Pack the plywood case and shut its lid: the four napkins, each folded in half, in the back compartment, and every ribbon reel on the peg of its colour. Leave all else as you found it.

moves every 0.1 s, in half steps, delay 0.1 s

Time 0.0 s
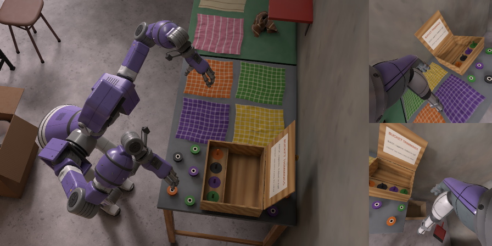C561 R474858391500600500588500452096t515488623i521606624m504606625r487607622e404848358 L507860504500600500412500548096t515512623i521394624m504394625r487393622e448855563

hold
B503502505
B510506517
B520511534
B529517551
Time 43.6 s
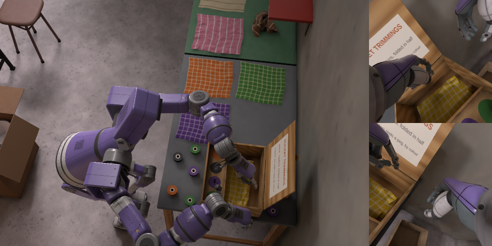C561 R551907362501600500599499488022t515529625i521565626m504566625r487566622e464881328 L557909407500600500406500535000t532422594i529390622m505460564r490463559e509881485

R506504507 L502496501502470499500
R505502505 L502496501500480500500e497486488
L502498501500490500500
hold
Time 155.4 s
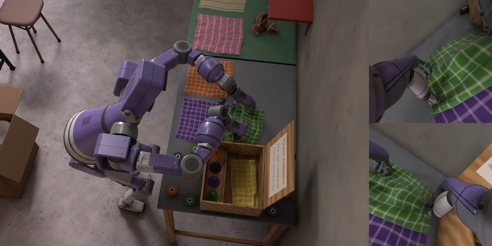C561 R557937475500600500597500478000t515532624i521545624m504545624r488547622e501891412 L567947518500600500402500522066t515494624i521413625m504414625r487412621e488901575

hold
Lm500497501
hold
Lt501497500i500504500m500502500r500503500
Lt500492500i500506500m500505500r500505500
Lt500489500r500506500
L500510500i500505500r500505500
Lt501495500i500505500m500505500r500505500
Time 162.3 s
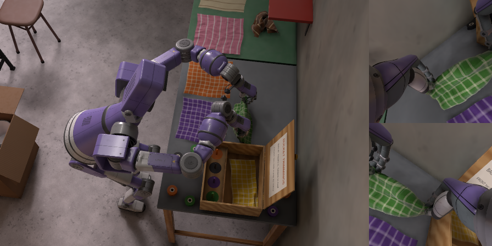C561 R560923475500600500599500483000t515532624i521545624m504545624r488547622e501883411 L569924517500600500401500517000t515459623i521447625m504446624r488449621e492893573

R508464498500496500500 L494464500
R508464498500496500500 L496464499500496500500m500501500
R508472498500496500500 L496470501
R506480498 L498478501500498500500
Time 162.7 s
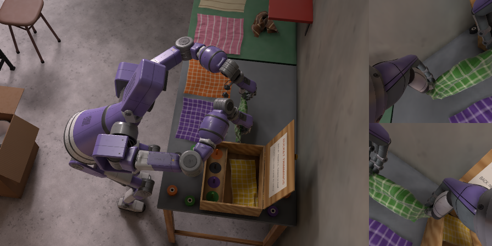C561 R562915474500600500599500487000t515532624i521545624m504545624r488547622e501880412 L568916518500600500401500514000t515459623i520447625m504446624r488451621e493890572

L498490501
R500498500
L500500500
R500500500
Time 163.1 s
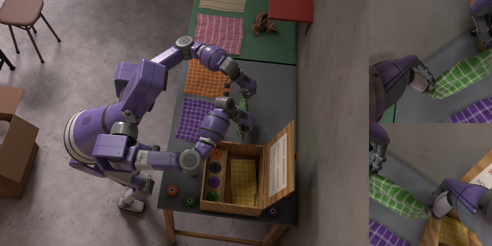C561 R562912474500600501599500488000t515532624i521545624m504545624r488547622e501878412 L568913518500600500401500513000t515459623i520447625m504447624r488451621e493889572

hold
hold
hold
hold
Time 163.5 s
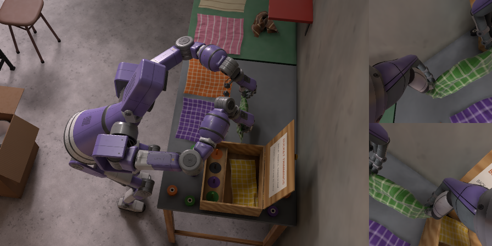C561 R562912474500600500599500488000t515532624i521545624m504545624r488547622e501878412 L568913518500600500401500513000t515459623i520447625m504447624r488451621e493889572

hold
hold
hold
hold
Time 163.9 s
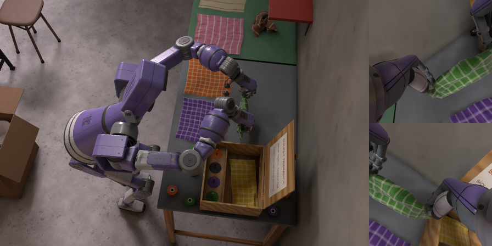C561 R562912474500600500599500488000t515532624i521545624m504545624r488547622e501878412 L568913518500600500401500513000t515459623i520447625m504447624r488451621e493889572

hold
hold
hold
hold
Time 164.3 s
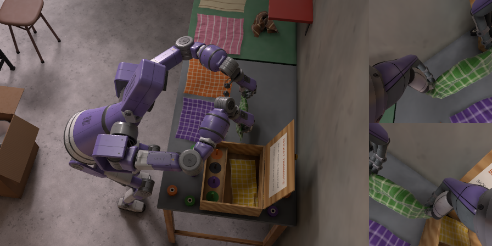C561 R562912474500600500599500488000t515532624i521545624m504545624r488547622e501878412 L568913518500600500401500513000t515459623i520447625m504447624r488451621e493889572

hold
hold
hold
hold
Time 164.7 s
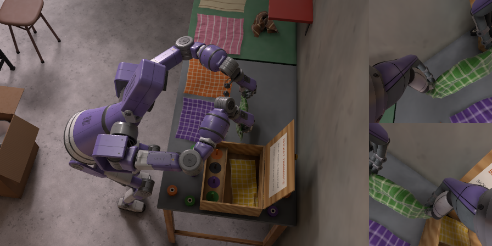C561 R562912474500600500599500488000t515532624i521545624m504545624r488547622e501878412 L568913518500600500401500513000t515459623i520447625m504447624r488451621e493889572

hold
R498484499 L498484501
R496466499 L496466499
R493446498 L493444496
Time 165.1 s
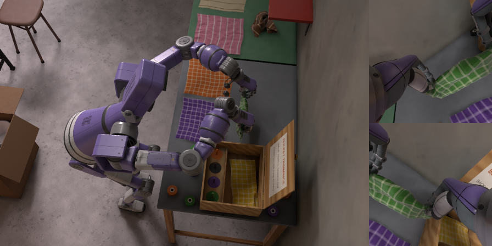C561 R562911474500600500599500488000t515532624i521545624m504545624r488547622e501878412 L568912518500600500401500513000t515459623i520447625m504447624r488451621e493888572

R489432497e495460504 L490428494500498500500
R488424495e491454505 L488418495
R488424493e491456505 L488420493
R488430480499500502500e488462495 L488428480
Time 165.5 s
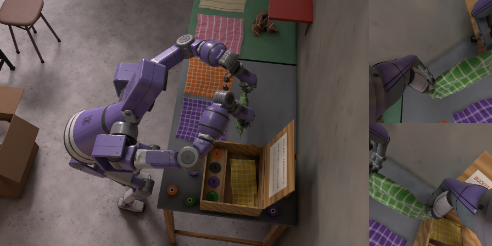C561 R560898474500600501599500488000t515532624i521545624m504545624r488547622e499870413 L566898517500600500401500512000t515459623i520447625m504447624r488451621e495882570

R488436464 L488434464
R486454444 L486454444
R485472432 L485472432e523474458
R487488425 L487488425e522478459
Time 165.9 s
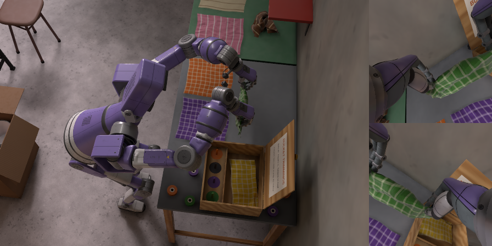C561 R558885467500600500599500488000t515532624i521545624m504545624r488547622e497864409 L563885510500600500401500512000t515459623i520447625m504447624r488451621e499876563

R486496423 L486496421
R488500420 L487500418
R488500420 L488500420
R488500422e472508437 L488500422
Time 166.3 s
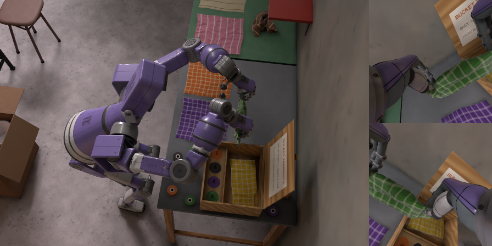C561 R555883450500600500599500488000t515532624i521545624m504545624r488547622e493866395 L560883494500600500401500512000t515459623i520447625m504447624r488451621e504872554

R486502423e468506438 L488500422
R486500421 L488500420
R488500422 L486500423
R488500422 L486500423
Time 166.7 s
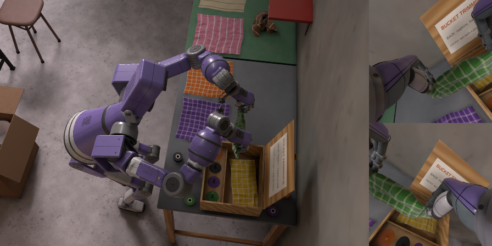C561 R552883434500600500599500488000t515532624i521545624m504545624r488547622e487868382 L558883477500600500401500512000t515459623i520447625m504447624r488451621e508870542

R488500420 L488500422e509484437
R488500422 L488500420e505484438
R487500425 L486500423e502486441
R489500430 L489500430
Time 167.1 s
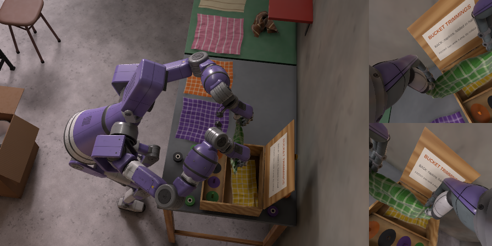C561 R550883417500600500599500488000t515532624i521545624m504545624r488547622e480871372 L555883460500600500401500512000t515459623i520447625m504447624r488451621e510867529

R491500438 L491500438e497486451
R492500450 L492500450e493476460
R492500458 L492500458e493478467
R495498468 L496500470
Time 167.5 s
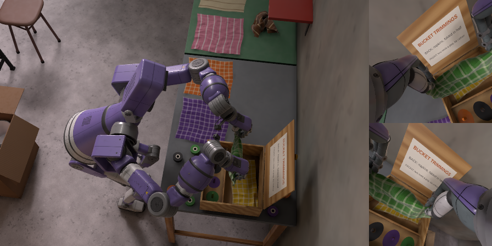C561 R548883404499600500599501488000t515532624i521545624m504545624r488547622e474873365 L553883447500600500401499512000t515459623i520447625m504447624r488451621e510863517

R498500478 L496500478
R499500490 L499500488
hold
hold
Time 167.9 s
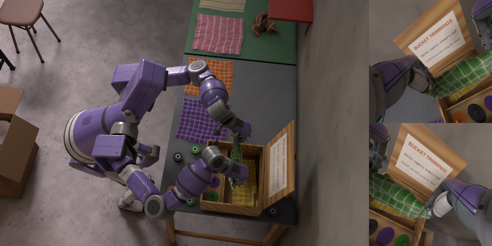C561 R547883398499600500599501488000t515532624i521545624m504545624r488547622e471873363 L552883442500600500401500512000t515459623i520447625m504447624r488451621e509862513

hold
R500500500
hold
hold
R500506500 L500506500
